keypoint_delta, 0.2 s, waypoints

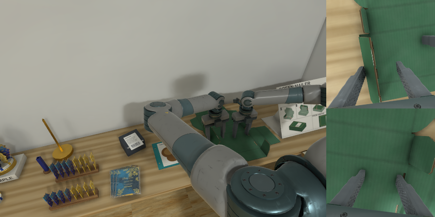R 396 851 816, 0 100 0, 98 0 22, 70. L 225 785 738, 10 100 2, 97 -10 21, 70. Base. Camera 1645, -5 60 80, 100 8 0

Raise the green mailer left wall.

R500512500497501499505500501 L481508497494502499503499500 B500500500
